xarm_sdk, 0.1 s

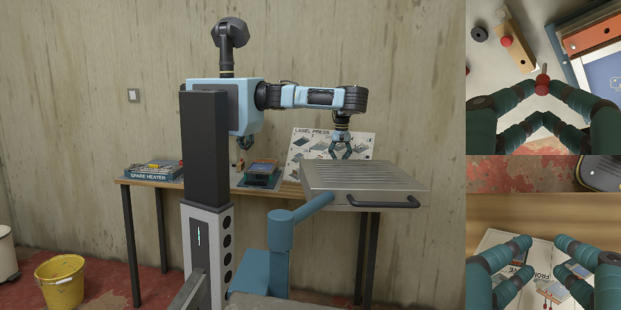R 405 -379 1031, 0 0 -100, -35 94 0, 21, tips 19 -18 131, 19 18 131, -19 18 131, -19 -18 131. L 447 184 1007, -21 2 -98, -9 -100 0, 8, tips 19 11 130, 19 -14 131, -19 -5 128, -19 4 128. Base. Camera -1067 -851 1426, 78 58 -25, 59 -81 -2
right.set_servo_cartesian([405.2, -379.4, 1030.8, 179.9, 0.1, -159.5])
right.set_gripper_position(156)
right.move_thumb(18.5, -18.3, 130.8)
right.move_index(18.6, 18.4, 130.8)
right.move_middle(-18.6, 18.3, 131.1)
right.move_ring(-18.6, -17.8, 130.7)
left.set_servo_cartesian([446.6, 184.2, 1007.2, -179.9, 12.0, -5.1])
left.set_gripper_position(64)
left.move_thumb(18.7, 10.9, 129.7)
left.move_index(18.6, -13.7, 131.1)
left.move_middle(-18.6, -5.1, 127.7)
left.move_ring(-18.6, 4.2, 127.6)
base.move(0.0, 0.0, 0.0)

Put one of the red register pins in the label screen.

right.set_servo_cartesian([406.2, -380.3, 1030.0, 179.8, 0.0, -159.5])
right.set_gripper_position(153)
right.move_thumb(18.2, -17.8, 130.9)
right.move_index(18.6, 18.5, 130.7)
right.move_middle(-18.6, 18.3, 131.2)
right.move_ring(-18.6, -17.2, 130.9)
left.set_servo_cartesian([469.5, 122.1, 1023.3, -179.9, 12.3, 2.0])
left.set_gripper_position(0)
left.move_thumb(18.7, -15.9, 113.7)
left.move_index(18.6, 28.3, 99.1)
left.move_middle(-18.6, 26.9, 102.0)
left.move_ring(-18.6, -27.8, 101.6)
base.move(0.0, 0.2, 0.0)
